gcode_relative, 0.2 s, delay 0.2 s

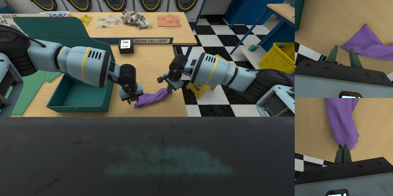R 494 -143 35, 1 1 -100, 83 55 1, 3. L 399 80 60, 0 1 -100, 35 -94 -1, 36. Base. Head 0 60. Camera 131 0 560, 50 0 -87, 0 -100 0

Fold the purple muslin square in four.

T1 G91 G1 X0.0 Y0.0 Z0.0 A0.0 B0.0 C0.0 S2.7
T2 G91 G1 X0.3 Y-0.6 Z-0.2 A0.0 B0.1 C6.2 S36.4
